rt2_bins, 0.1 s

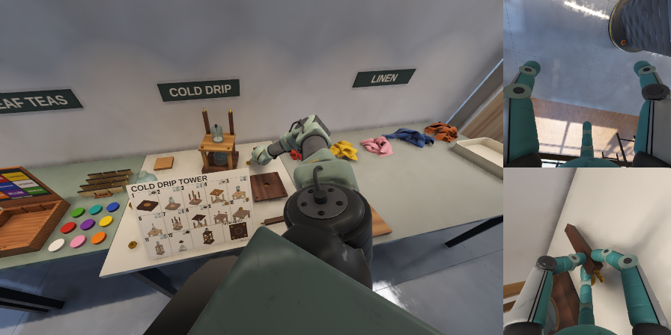R 467 -741 53, 50 -58 -65, -42 49 -76, 13, tips 0 -10 143, 15 7 145, -16 7 145. L 95 538 374, 0 0 -100, 0 -100 0, 142, tips 0 82 147, 71 -41 147, -71 -41 147. Base. Head -57 43. Camera 70 -70 696, 40 -61 -69, -84 -55 0

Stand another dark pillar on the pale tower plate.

0 133 134 147 133 123 121 255 128 128 128 128 128 128 128 128 128 128 128 128 128 128 128 0 128 128 128 128 128 128 128 128 128 128 128 128 128 128
